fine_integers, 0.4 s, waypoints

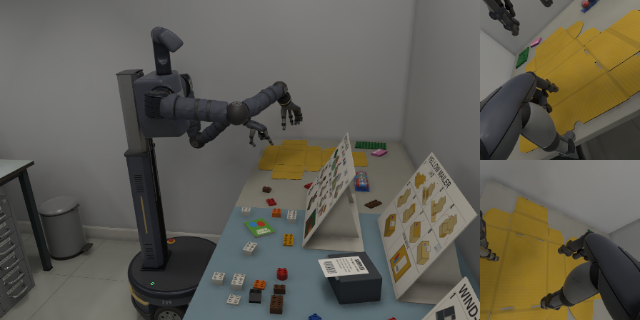R 616 97 191, 2 -1 -100, 51 86 0, 81, tips 15 0 126, 21 95 127, 4 98 125, -12 100 122, -28 100 105. L 478 159 71, 16 -3 -99, -98 13 -16, 49, tips 15 -8 119, 15 -101 125, 6 -43 74, -10 -40 67, -22 -38 60. Base. Camera 550 -1775 726, -9 93 -36, 100 8 -5
61584,9669,19081,8235,30109,-102,8140,1505,0,12566,2064,9455,12737,405,9826,12518,-1236,9957,12162,-2780,9977,10472,47835,15850,7141,-20000,22819,-1941,4940,1537,-791,11877,1523,-10119,12521,612,-4343,7400,-993,-4042,6650,-2160,-3844,5952,0,0,0

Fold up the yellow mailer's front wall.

63812,9342,11413,4138,30788,-86,8677,1505,-465,12421,2083,9933,12584,403,9790,12528,-1241,9958,12167,-2780,9876,10473,47730,15102,6770,-20043,22863,-1730,3835,1548,-1907,11030,1525,-9157,12725,612,-4344,7305,-996,-4045,6559,-2098,-3894,5852,-9,0,1
